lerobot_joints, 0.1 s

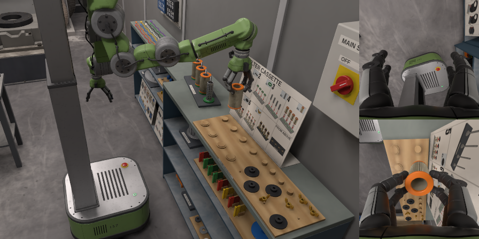R joints 15 15 75 22 121 146 105, 573 -336 972, 1 -1 -100, 100 0 1, 42, tips 18 -29 146, 18 29 146, -18 28 146, -18 -28 146. L joints 92 -14 -2 93 28 -92 94, 73 432 576, 0 0 -100, 93 -36 0, 126, tips 18 74 147, 18 -74 147, -18 -74 147, -18 74 147. Torso joints 680. Base. Camera -94 -1352 1622, 31 76 -57, 93 -35 3
{"right_j1.pos": 15.4, "right_j2.pos": 15.4, "right_j3.pos": 74.8, "right_j4.pos": 22.4, "right_j5.pos": 120.7, "right_j6.pos": 146.3, "right_j7.pos": 105.4, "right_grip.pos": 33, "right_thumb_x.pos": 18.4, "right_thumb_y.pos": -28.8, "right_thumb_z.pos": 146.2, "right_index_x.pos": 18.4, "right_index_y.pos": 29.0, "right_index_z.pos": 146.4, "right_middle_x.pos": -18.4, "right_middle_y.pos": 28.4, "right_middle_z.pos": 146.0, "right_ring_x.pos": -18.4, "right_ring_y.pos": -28.0, "right_ring_z.pos": 146.1, "left_j1.pos": 92.0, "left_j2.pos": -14.2, "left_j3.pos": -1.9, "left_j4.pos": 92.9, "left_j5.pos": 27.5, "left_j6.pos": -91.9, "left_j7.pos": 94.0, "left_grip.pos": 100, "left_thumb_x.pos": 18.4, "left_thumb_y.pos": 74.0, "left_thumb_z.pos": 146.6, "left_index_x.pos": 18.4, "left_index_y.pos": -74.1, "left_index_z.pos": 146.5, "left_middle_x.pos": -18.4, "left_middle_y.pos": -74.1, "left_middle_z.pos": 146.5, "left_ring_x.pos": -18.4, "left_ring_y.pos": 74.1, "left_ring_z.pos": 146.6, "t1.pos": 680.0, "forward.pos": 0.0, "left.pos": 0.0, "turn_left.pos": 0.0}

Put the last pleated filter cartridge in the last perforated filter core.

{"right_j1.pos": 9.5, "right_j2.pos": 13.1, "right_j3.pos": 79.9, "right_j4.pos": 20.9, "right_j5.pos": 117.4, "right_j6.pos": 150.5, "right_j7.pos": 107.9, "right_grip.pos": 22, "right_thumb_x.pos": 18.2, "right_thumb_y.pos": -19.8, "right_thumb_z.pos": 143.9, "right_index_x.pos": 18.4, "right_index_y.pos": 14.8, "right_index_z.pos": 143.0, "right_middle_x.pos": -18.4, "right_middle_y.pos": 15.7, "right_middle_z.pos": 142.8, "right_ring_x.pos": -18.4, "right_ring_y.pos": -15.2, "right_ring_z.pos": 142.9, "left_j1.pos": 92.1, "left_j2.pos": -14.0, "left_j3.pos": -2.2, "left_j4.pos": 92.9, "left_j5.pos": 27.5, "left_j6.pos": -91.7, "left_j7.pos": 93.8, "left_grip.pos": 100, "left_thumb_x.pos": 18.4, "left_thumb_y.pos": 74.0, "left_thumb_z.pos": 146.6, "left_index_x.pos": 18.4, "left_index_y.pos": -74.1, "left_index_z.pos": 146.5, "left_middle_x.pos": -18.4, "left_middle_y.pos": -74.1, "left_middle_z.pos": 146.5, "left_ring_x.pos": -18.4, "left_ring_y.pos": 74.1, "left_ring_z.pos": 146.5, "t1.pos": 680.7, "forward.pos": 0.0, "left.pos": 0.1, "turn_left.pos": 0.0}
